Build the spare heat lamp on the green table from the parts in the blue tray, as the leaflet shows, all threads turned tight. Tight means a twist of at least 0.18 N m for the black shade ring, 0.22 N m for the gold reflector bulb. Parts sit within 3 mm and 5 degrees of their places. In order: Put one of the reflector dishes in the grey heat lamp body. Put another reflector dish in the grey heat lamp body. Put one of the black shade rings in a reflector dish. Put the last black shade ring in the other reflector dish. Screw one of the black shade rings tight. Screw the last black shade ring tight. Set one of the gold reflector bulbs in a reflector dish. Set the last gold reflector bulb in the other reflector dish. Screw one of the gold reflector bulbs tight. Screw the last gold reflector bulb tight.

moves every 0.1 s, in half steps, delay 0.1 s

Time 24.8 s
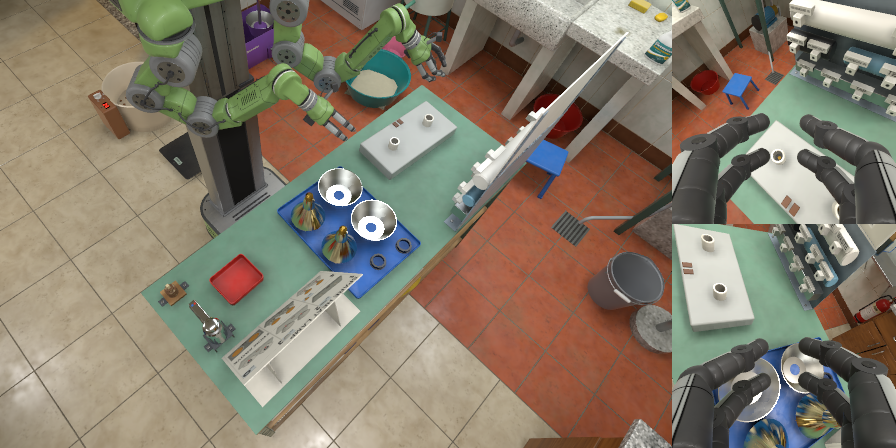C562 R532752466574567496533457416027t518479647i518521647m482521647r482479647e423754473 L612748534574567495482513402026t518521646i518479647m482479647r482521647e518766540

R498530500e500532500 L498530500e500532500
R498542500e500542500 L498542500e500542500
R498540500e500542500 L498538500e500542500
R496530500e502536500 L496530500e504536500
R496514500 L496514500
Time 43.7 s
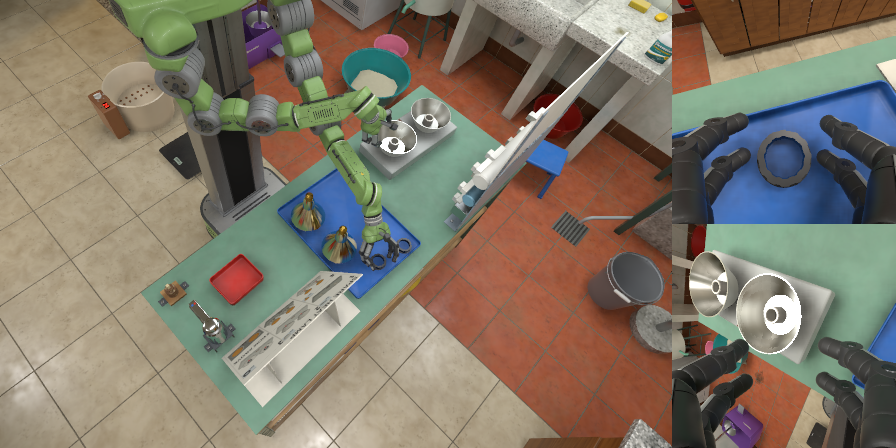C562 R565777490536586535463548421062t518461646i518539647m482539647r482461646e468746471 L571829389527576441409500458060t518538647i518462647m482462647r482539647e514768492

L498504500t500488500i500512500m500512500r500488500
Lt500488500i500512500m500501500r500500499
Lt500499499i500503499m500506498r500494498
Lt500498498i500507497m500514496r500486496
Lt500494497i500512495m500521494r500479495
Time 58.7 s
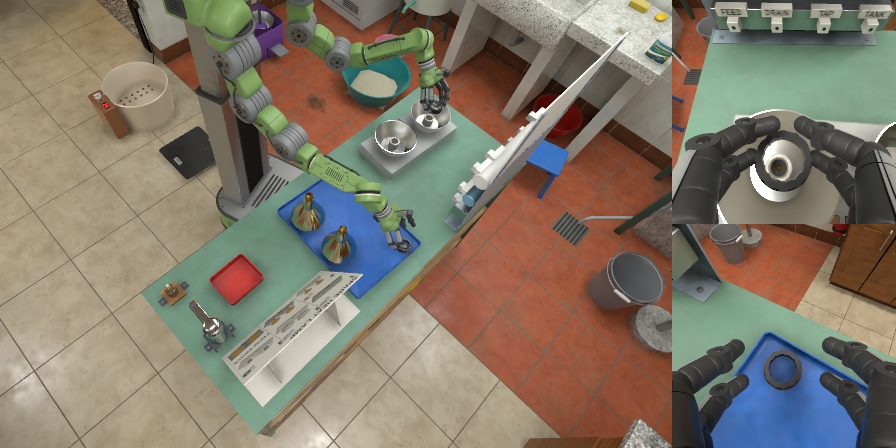C562 R591814408564575483474500403069t518457646i518543647m482542647r482457646e488768465 L628794540545575453428500431011t518516643i518489641m482468646r482532646e528775579

hold
hold
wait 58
R502506500500502500500
R506518500500504502500
R510532500500506502500
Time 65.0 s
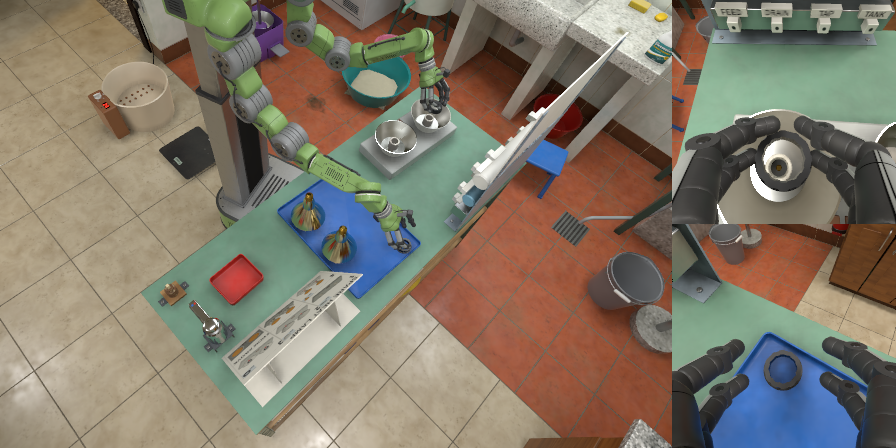C562 R591815408564575483473500404069t518457646i518543647m482542647r482457646e489768465 L628794540545575453428500431011t518516643i518489641m482468646r482532646e528775579

R514542498500506500500
R514548498
R514548498498504500500t500503500i500497500m500497500r500503500
R510538498t500509500i500492500m500492500r500509500
R504524500t500512500i500488500m500488500r500512500
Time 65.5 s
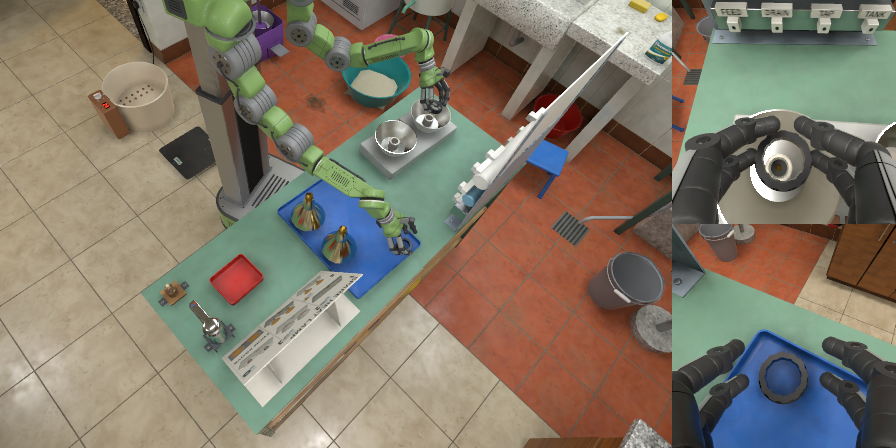C562 R595826407562576480469500405069t518458646i518542647m482542647r482458646e493768463 L628794540545575453428500431011t518516643i518489641m482468646r482532646e528775579

R500510500t500512500i500488500m500488500r500512500
R500504500t500512500i500488500m500488500r500512500
Rt500511500i500488500m500501500r500499500
Rt500500499i500498499m500495499r500504499
Rt500501499i500495498m500488497r500511498
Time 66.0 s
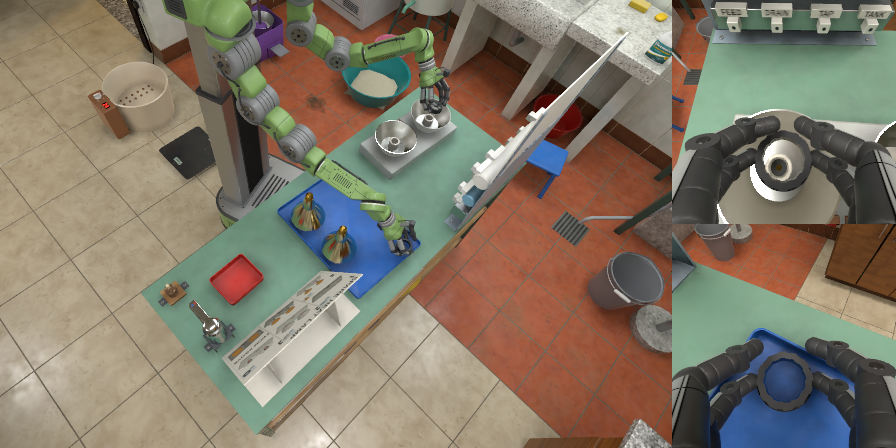C562 R596830407562576479469499405033t518476646i518525647m482533647r482467647e494767463 L628794540545575453428500431011t518516643i518489641m482468646r482532646e528775579

Rt500505497i500490495m500480495r500519495
Rt500509497i500486495m500478494r500522494
hold
Ri500495499
Ri500499500
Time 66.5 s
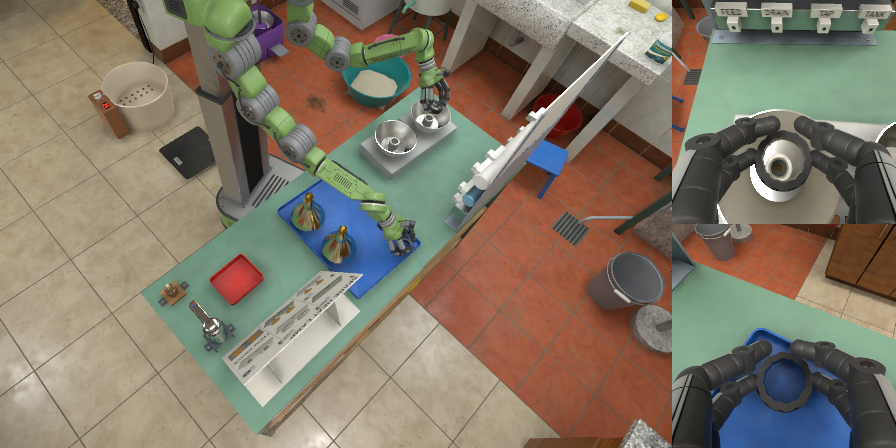C562 R596830407562576479469499405013t518483643i518512641m482532646r482468646e494767463 L628794540545575453428500431011t518516643i518489641m482468646r482532646e528775579

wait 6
R498492500 L498498504
R496484502 L496498510500498500500
R498468506 L496496512
R498454514 L496496512500498500500
R499446534500496500500
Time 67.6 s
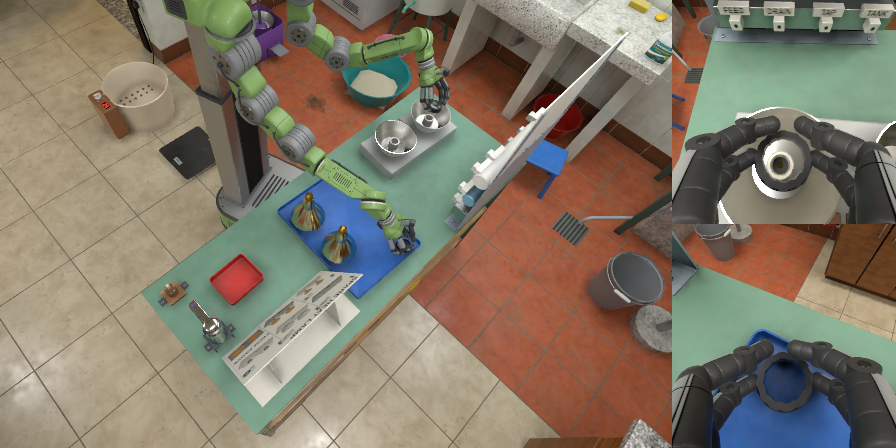C562 R596827407562576479469499405011t518484643i518511641m482532646r482468646e494767464 L628794541546576453428500430011t518516643i518489641m482468646r482532646e527775579

R499442558500492500500 L498498504
R500446586502488500500 L498498502
R502452606502486502500
R501456618500484502500
R501458624500484502500
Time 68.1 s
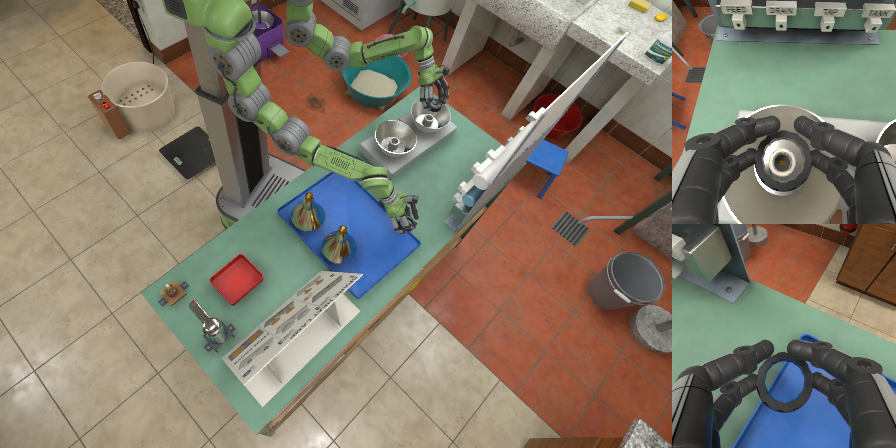C562 R596813425563576484476500403011t518484643i518511641m482532646r482468646e489769472 L628794542546576453429500430011t518516643i518489641m482468646r482532646e527775579

R499460626502484502500e483508544
R499460628502486502500e489506542
R499462626502488500500e489504540
R497462626500490500500
R495464628500492502500
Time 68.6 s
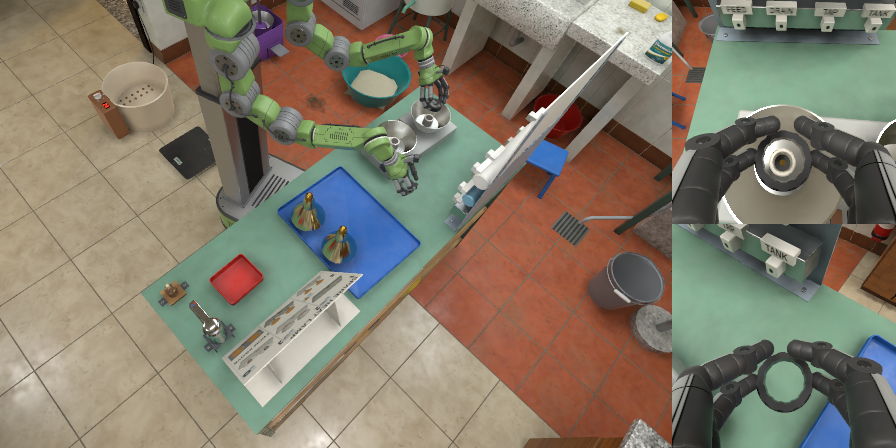C562 R596803458564577492488499401011t518484643i518511641m482532646r482468646e484771484 L628794542546576453429500430011t518516643i518489641m482468646r482532646e527775579

R495464630502492502500
R491466628502486500500
R487474624502480498500
R481482618502472498500
R476490607502464498500
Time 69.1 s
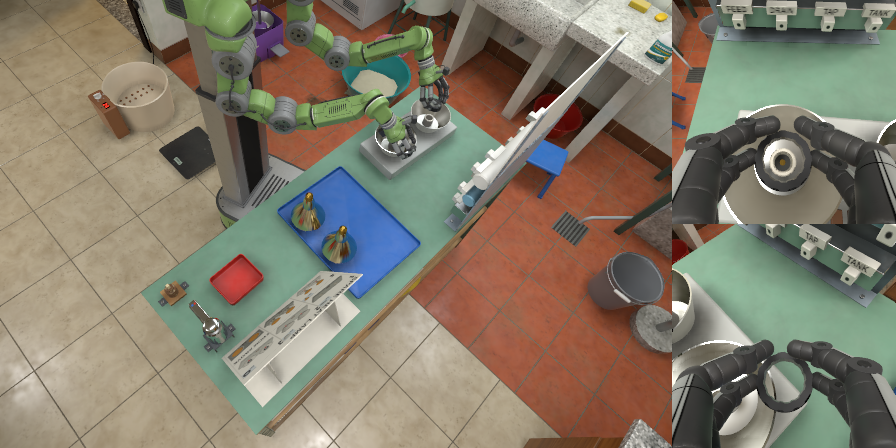C562 R595794492564577498498499400011t518484643i518511641m482532646r482468646e481770494 L628794542546576453429500430011t518516643i518489641m482468646r482532646e527775579

R476498583500464498500
R481500560500470498500
R487502534502482500500
R494500514502490500500
R496500504
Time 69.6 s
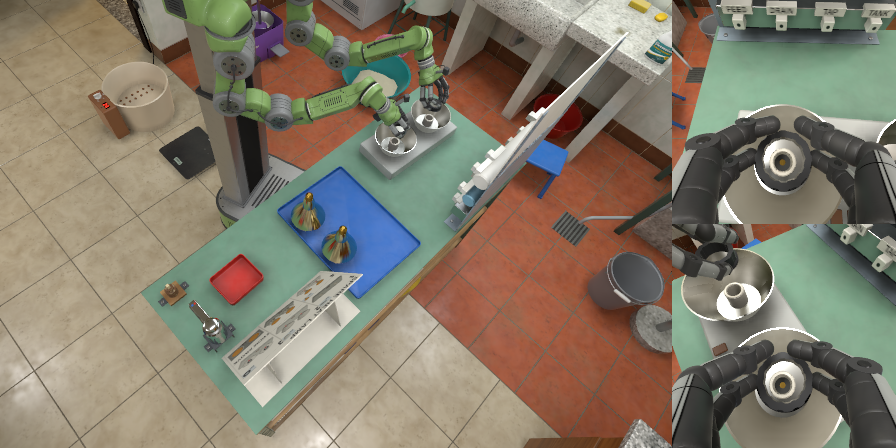C562 R590793512564576515524499403011t518484643i518511641m482532646r482468646e477771497 L628794542546576453429500430011t518516643i518489641m482468646r482532646e527775579

hold
hold
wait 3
R496500498
hold
R496498498
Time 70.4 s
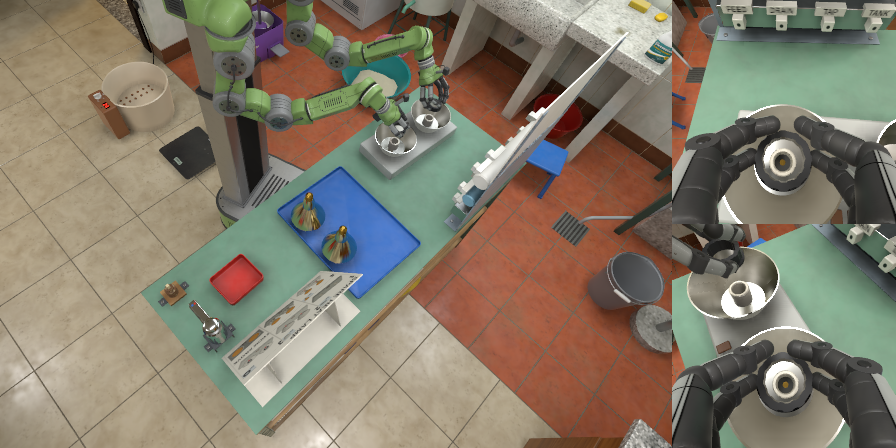C562 R590794512563576517526500403011t518484643i518511641m482532646r482468646e477771497 L628794542546576453429500430011t518516643i518489641m482468646r482532646e527775579

hold
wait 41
R498506500500488500500 L496508500
R498514500500476500500 L496520500500498500500
R498528498500466500500 L498534500
R498538498500462500500 L498544500
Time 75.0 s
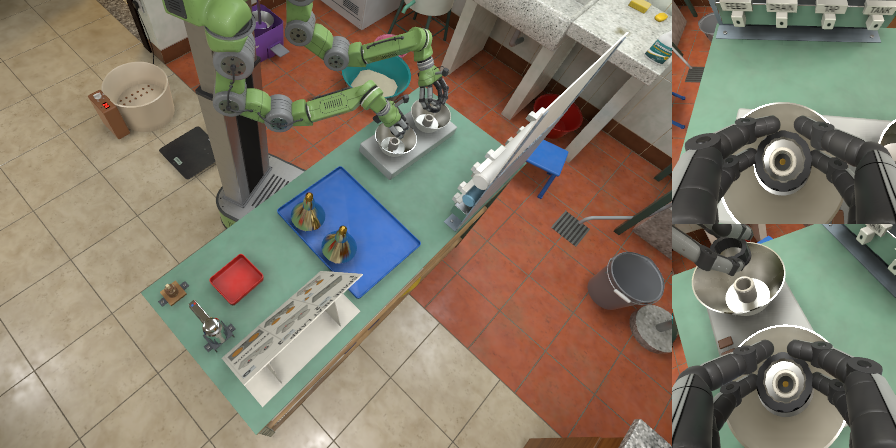C562 R590795513561576522534500406011t518484643i518511641m482532646r482468646e478771496 L628796543546576453429500429011t518516643i518489641m482468646r482532646e527776579

R498546498500466500500 L498548500
R498544498500474498500 L496544500502500498500
R496538500500486500500 L496530500
R496528500 L496518500
R496514500 L496506500
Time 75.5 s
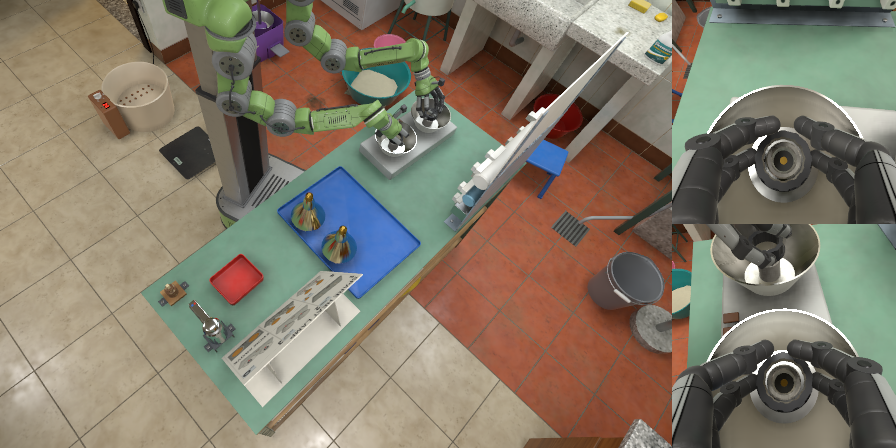C562 R590807513554576536557499418011t518484643i518511641m482532646r482468646e480773493 L628807543546576454429501429011t518516643i518489641m482468646r482532646e524779580

hold
hold
hold
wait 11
R498502500 L500502498
R500506500 L500506498
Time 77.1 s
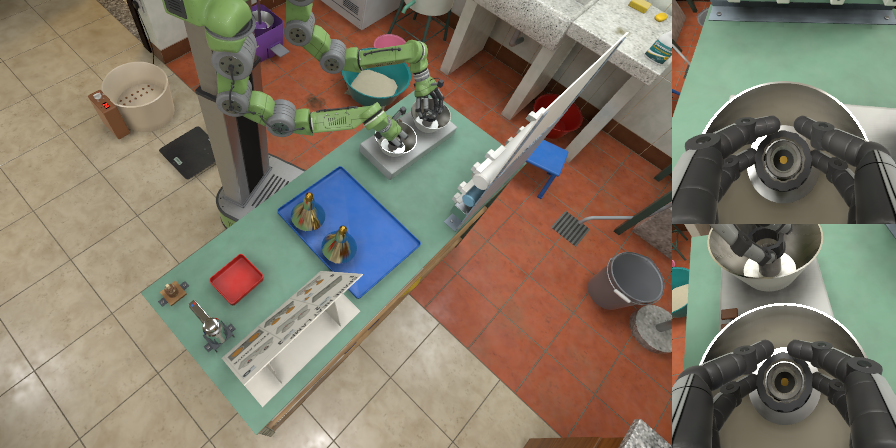C562 R590809513554576536557499418011t518484643i518511641m482532646r482468646e480774493 L627809543547576454429501429011t518516643i518489641m482468646r482532646e523779580

R500508500 L500508498
R498510500 L498508498
R496510500 L498510498
R496512500 L496510500
R498510500 L498510500
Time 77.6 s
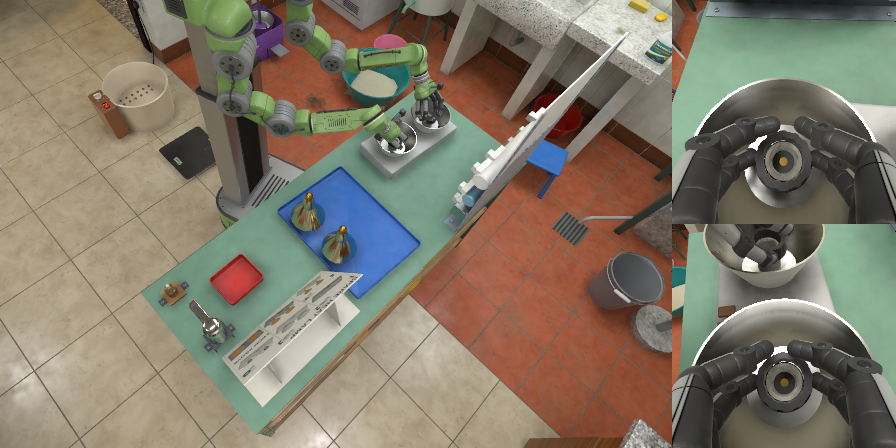C562 R590811513554576536557499418011t518484643i518511641m482532646r482468646e480774493 L628812542546576454429501429011t518516643i518489641m482468646r482532646e523780579

R498510500 L498510500
R498510500 L498510500
R498510498 L498510500
R498508498 L498510500
R498506500 L498506500
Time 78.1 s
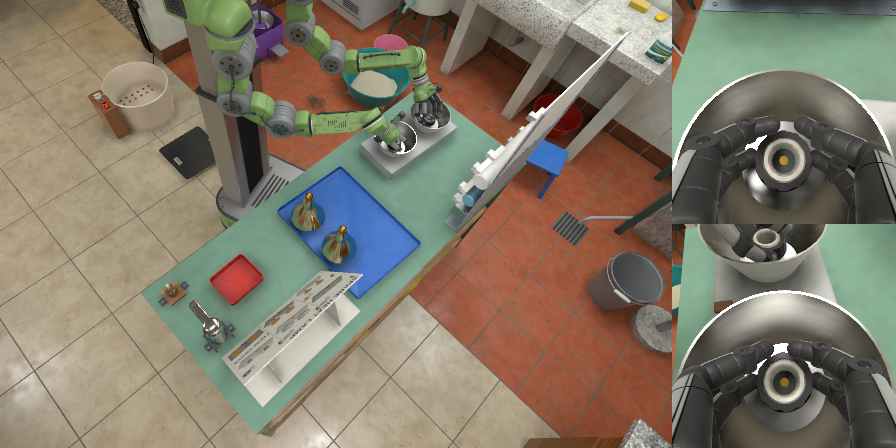C562 R590815513554576536557499418011t518484643i518511641m482532646r482468646e479775493 L628815542546576454429501429011t518516643i518489641m482468646r482532646e523780580

hold
R498498500
Rr500521495
L498498498
hold
hold
Lr500479495
L498498498
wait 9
R498498500502500500500t500497501i500504502m500482496r500518496 Lt500503501i500497502m500519496r500482496
Rt500488503i500514504m500493499r500507499 Lt500512503i500486504m500507499r500493499
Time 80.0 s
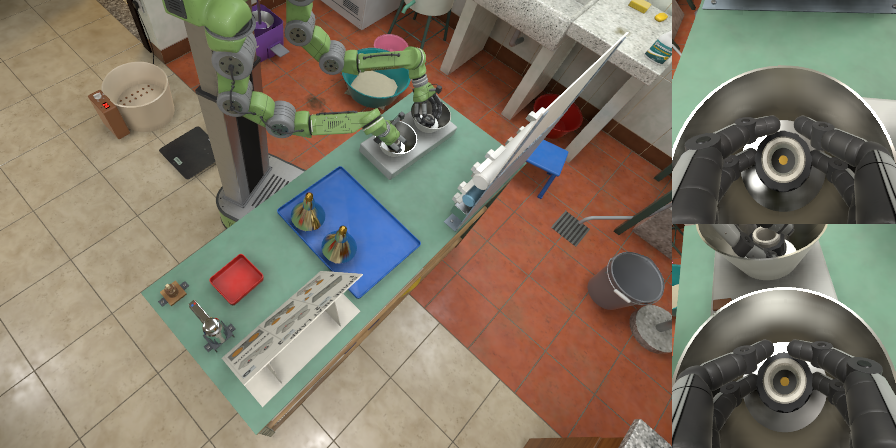C562 R590815513554576536557499418011t518484643i518511641m482532646r482468646e479775493 L628815542547576454429501429011t518516643i518489641m482468646r482532646e523781580

Rt500479504i500525505m500504500r500496500 Lt500521503i500475504m500496500r500504500
R498498500498500500500t500480502i500524503m500507500r500492500 L498498498500500502500t500520502i500475503m500493500r500508500
R498498500494500508500t500488501m500508500r500492500 L498498500508500508500m500492500r500509501
R498500500486500520500i500508500 L498500500518500516500r500506501
R498502498477500534500m500502500r500498500 L496502500527500529500m500498500r500502500
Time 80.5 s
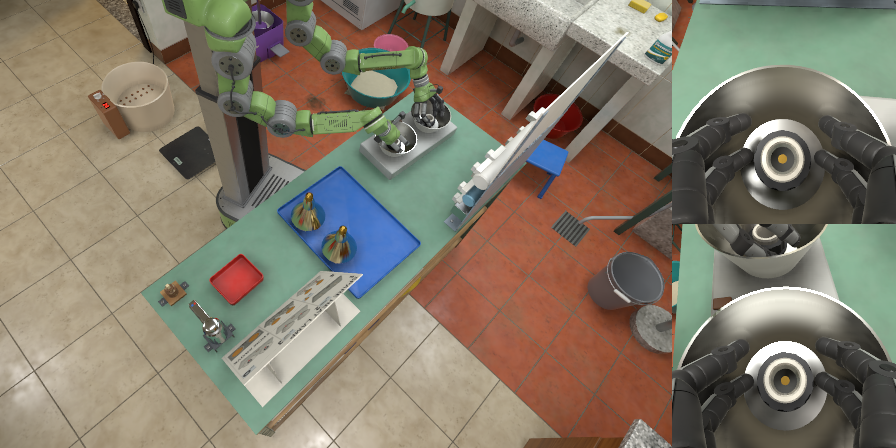C562 R590815513551579534557500418060t518461647i518537646m482539647r482461646e480774493 L628815542543579457429501429061t518539646i518462646m482461647r482539647e524780579

R498502498471500543500 L496502502535500537500
R498500498469500547500 L498500504539500541500m500501500
R496502498469500547500e591438526 L496500502541500541500
R496500498469500543500 L496498502539500537500
R496500498473500537500 L496498500533500533500
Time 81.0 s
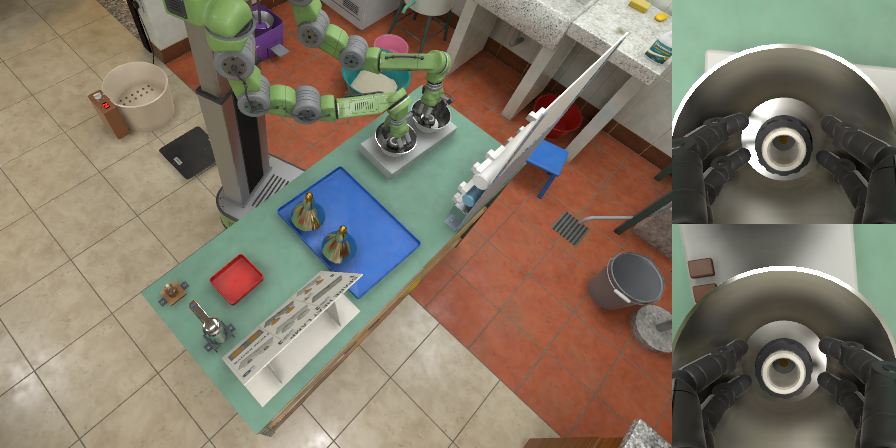C562 R589817512515598511557501418063t518461647i518539646m482540647r482460646e500761498 L627817544513598486429500429064t518540646i518460646m482460647r482540647e541767572

R494498500483498524500 L494498500522500520500
R494496500492492510500t500503500i500497500m500497500r500503500 L494496500510494510500t500497500i500503500m500503500r500497500
R494496498498454502500 L494498502502462504500t500498500
R494498498500412500500t500507499i500490499m500490499r500510499 L496494500500428500500t500493500i500510499m500510499r500490499
R496498500500390498500t500501500i500499500m500499500r500501500e504502498 L496498500500410500500t500500501i500501500m500501500r500499500e502494498
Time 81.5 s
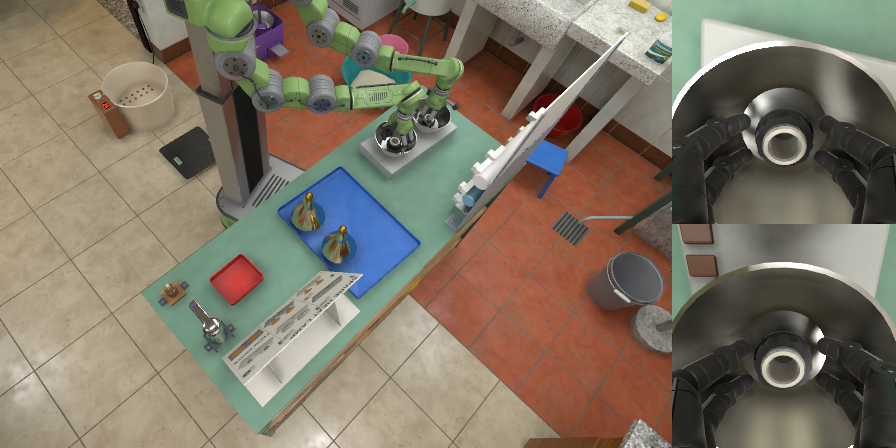C562 R588817511500600500574500433058t518463647i518537646m482538647r482462646e511752502 L626817544500600499443499418059t518538646i518463646m482462647r482538647e551757566

R498498500500388498500t500506499i500492499m500492499r500508499 L498498498500408500500t500494499i500508499m500508499r500492499
R498500500500388500500t500498501i500503501m500502501r500498501 L498500498500408500500t500501500i500498500m500498500r500502500
R498500498500386500500t500498500m500502500 L496498500502414500500t500498500i500502500m500502500r500498500
R498498498500386498500 L496498500500446500500t500496501i500504501m500504501r500496501
R496498498500388498500t500499500 Li500504501r500496501
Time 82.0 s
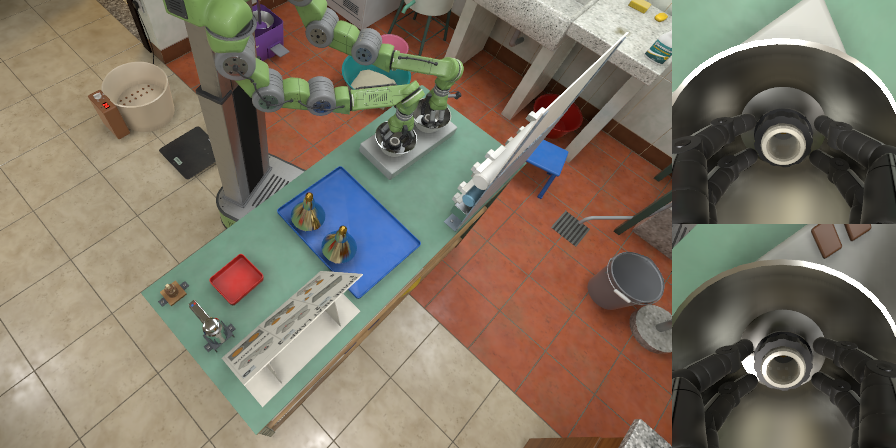C562 R588817511500600500595500530055t518465647i518535647m482535647r482465647e511754502 L626817544499600500520500402051t518534646i518467646m482467646r482533646e551754566

R496498500500388500500 Lt500495500i500504500m500505500r500495500
R498496500500386500500 L496496498500500498500t500495500i500505500m500505500r500495500
R498498500500386500500 Lt500496499i500506499m500506499r500494499
R496500498500388500500 Lt500492498i500512497m500513497r500488497
R496498498500388498500 Lt500489496i500517495m500518494r500483495
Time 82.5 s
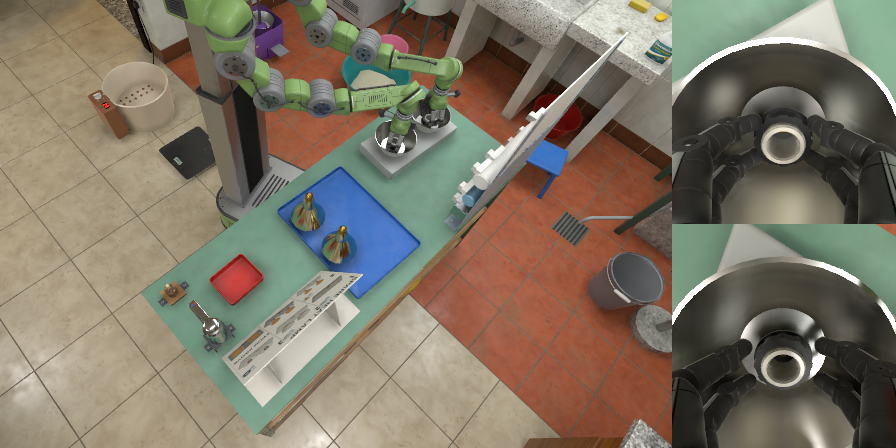C562 R588817512500600501523499597056t518464647i518536647m482536646r482465647e511757502 L626817544500600499523499403039t518527647i518472647m482472647r482527647e551754566

R496498500500388498500 Lt500490497r500484495
R496498500498386500500
R496498500498386500500
R496498500500388498500 Li500516495m500517494
R496498498500388498500 Lm500518494r500484495
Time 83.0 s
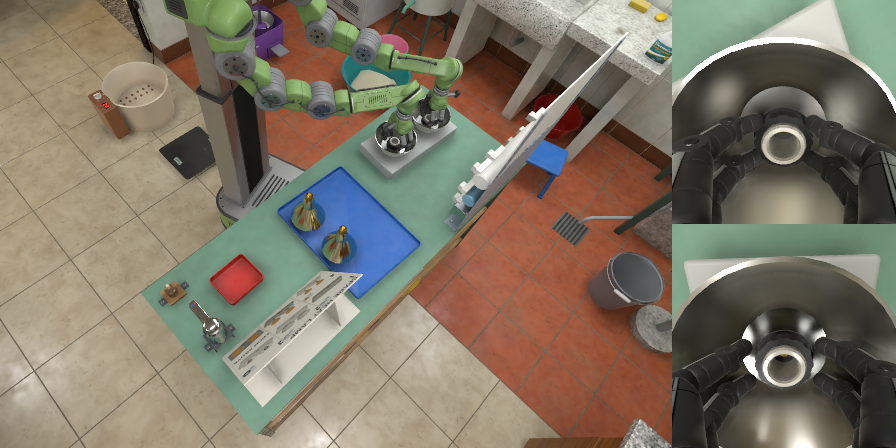C562 R588817512500600500427500569056t518464647i518536647m482536646r482465647e511759502 L626817544500600499523499403036t519526646i518473646m482473646r482526646e551754566

R496498498500386500500
R498498498500386500500 L498496500t500490497i500517495r500483495
R498498500500388500500 Li500518494m500518494
R496498500500394498500t500503500i500497500m500497500r500503500 Lt500489496r500482494
R496498500500434498500t500509500i500491500m500492500r500505500
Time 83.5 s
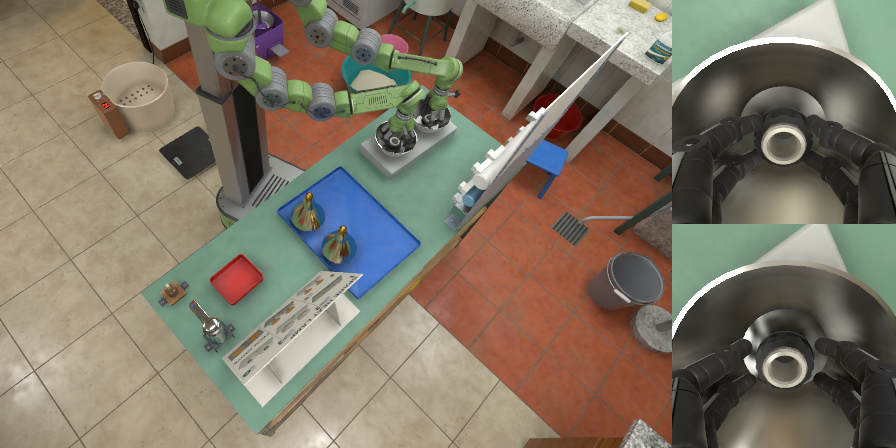C562 R588817512500600500404500473056t518464647i518536647m482536646r482465647e511761502 L626818544500600499523499403036t519526646i518474646m482474646r482526646e551754566

Rt500507500i500493500m500489500r500505500
R496498498500498500500t500505500i500494500m500495500r500506500
Rt500504500i500495500m500495500r500506500
Rt500501500i500498500m500499500r500501500
Rt500506498i500491497m500491498r500508498
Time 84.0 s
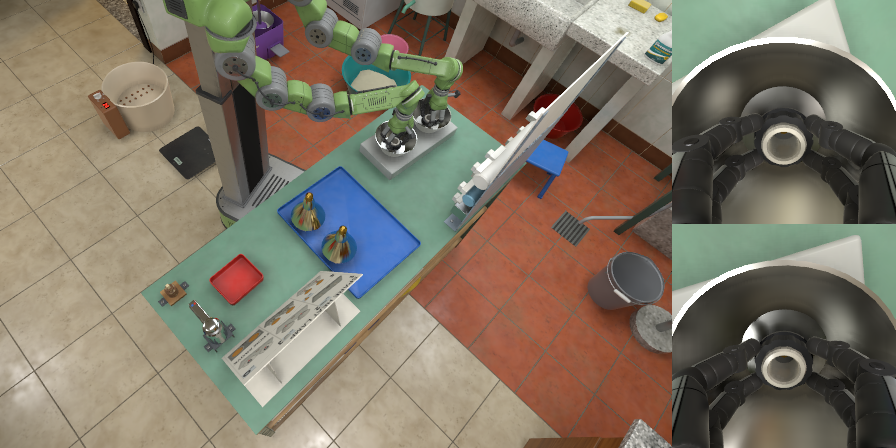C562 R588817512500600500411500455041t518472647i518528647m482528647r482471647e511762502 L626818544500600499523499403036t519526646i518474646m482474646r482526646e551754566

Rt500512496i500484494m500483495r500515495
Rt500515495i500479493m500479493r500520493
Rr500519494 L496494500
Ri500481494m500481494
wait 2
R498496500500548500500 L494496500502548500500
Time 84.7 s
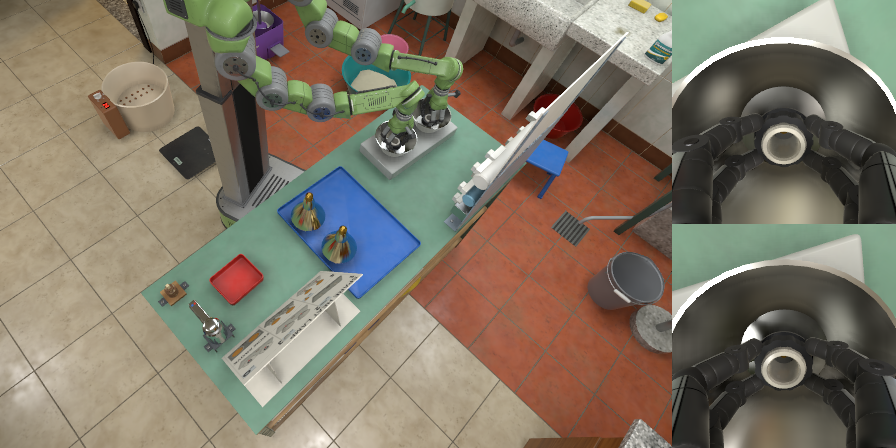C562 R588817512500600500411500455037t519474646i518526646m482526646r482473646e511762502 L626817544500600499523499403036t519526646i518474646m482474646r482526646e551754566

R498496500500594500500 L494498500502596502500
R496496500500614500500 L496500500500616502500
R496496498500616498500 L496498500498616500500
R496496498500616498500 L496498500500618500500
R496496500500616500500 L496498500500618500500e504512498
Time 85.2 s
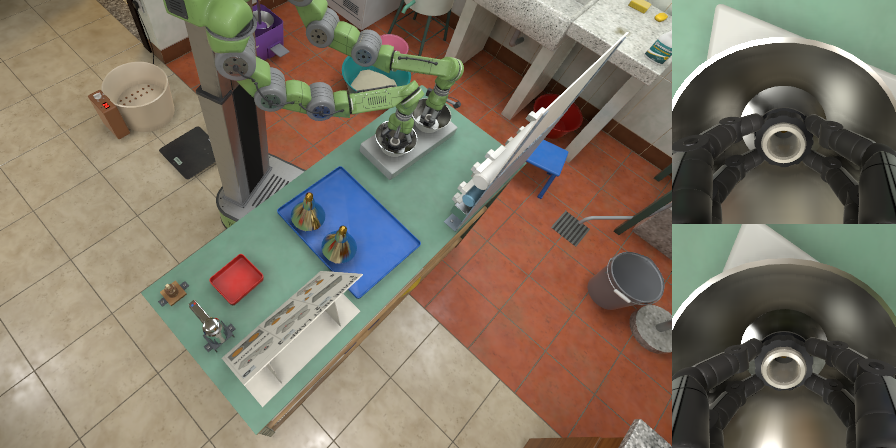C562 R588818511501600500408501539036t519474646i518526646m482526646r482473646e511760502 L626817544499600500440499420036t519526646i518474646m482474646r482526646e551756566

R498496500502616500500 L496498500500618500500
R498496500502616500500 L496498500500618500500
R496496498500616500500 L496498498500618500500
R496496500500616500500 L496498500500618500500
R496496500500616500500 L496498500500618500500
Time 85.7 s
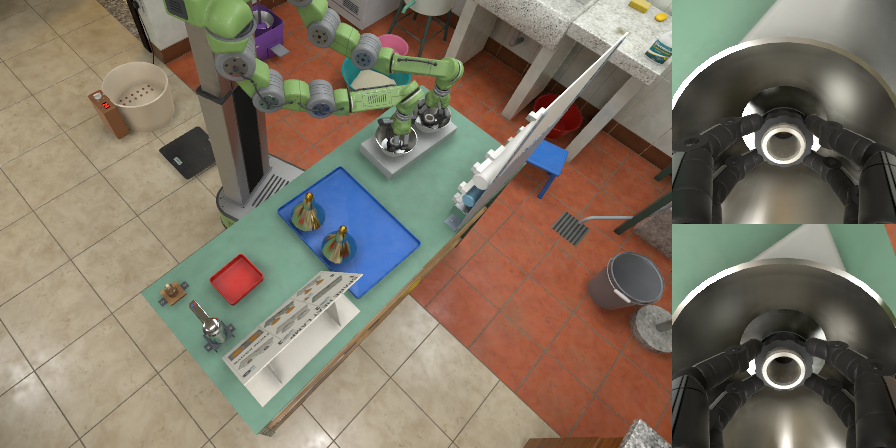C562 R588818511501600500490500599036t519474646i518526646m482526646r482473646e510757502 L626818544499600501401499516036t519526646i518474646m482474646r482526646e551759566

R496496500500616500500 L496496500500618500500
R496496498500616500500 L496496500500618502500
R496496500502616500500 L496496500500618502500
R496496500502616498500 L496496500500618500500
R496496500500616498500 L496496500500618500500
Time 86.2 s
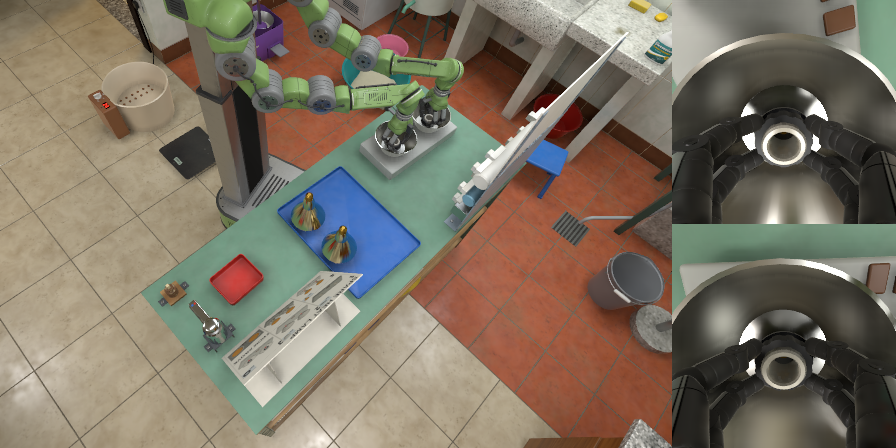C562 R588818512500600500582500557036t519474646i518526646m482526646r482473646e511753502 L626818544499600501469499595036t519526646i518474646m482474646r482526646e552761566

R496496498500616500500 L496496500500618500500t499489497i501518494m501518494r501481493
R496496500500616500500 L496496500500618500500
R498496498500616500500 L496496500500618500500
R496496498500616500500 L496496500500618500500
R496496498500616498500 L496496500500618500500
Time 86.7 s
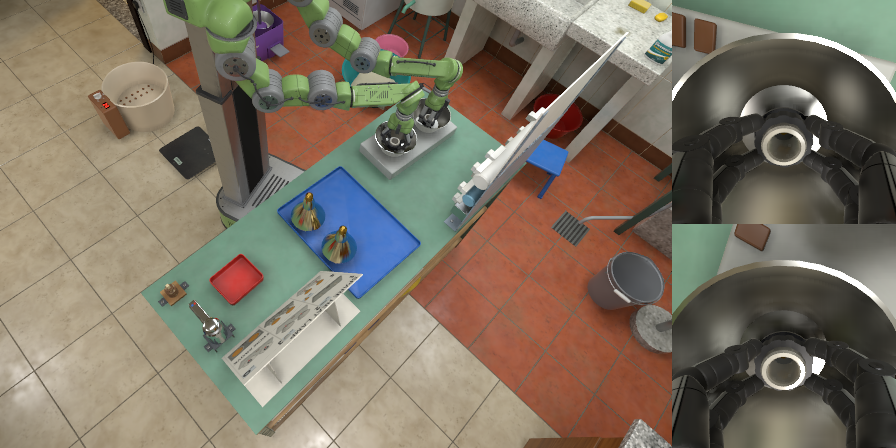C562 R588818512500600500590500455036t519474646i518526646m482526646r482473646e511748502 L626818545500600501569499572036t518526646i518474646m482474646r482526646e551763566

R496496500500616498500e502518498 L496496500500618500500e504498498
R496496500500616500500 L496496500500618500500i501518494m501518494r501481494
R496496500502616500500 L496496500500618500500
R498496500500616498500 L498496500500618500500
R498496498500608498500t500510497i500486496m500486496r500514496 L498496498500612500500t500492498i501514496m501514496r501486496
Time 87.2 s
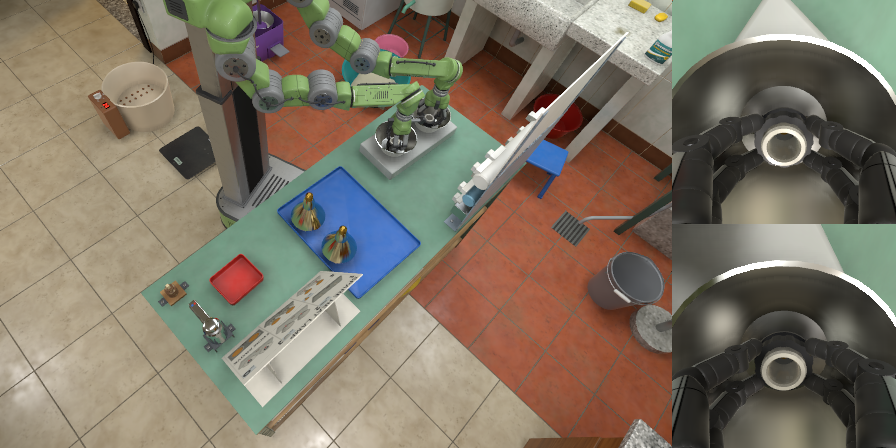C562 R588818512500600500504500400036t519474646i518526646m482526646r482473646e511747502 L626818545500600500596500473036t518526646i518474646m482474646r482526646e551764566

R496496498500570500500t500503499i500495499m500495499r500505499 L496496498500572500500t500497499i500505499m500505499r500495499
R496496498500528500500t500499500i500501500m500501500r500499500 L496496498500528500500t500501500i500499500m500499500r500501500
R496496500t500499500i500501500m500501500r500499500 L496496500t500501500i500499500m500499500r500501500
R496498500500490500500t500499500i500502500m500501500r500498500 L496496500500490500500t500502500i500499500m500498500r500501500
R496498500500450500500t500498500i500502500m500502500r500498500 L496496500500450500500t500502500i500498500m500498500r500502500
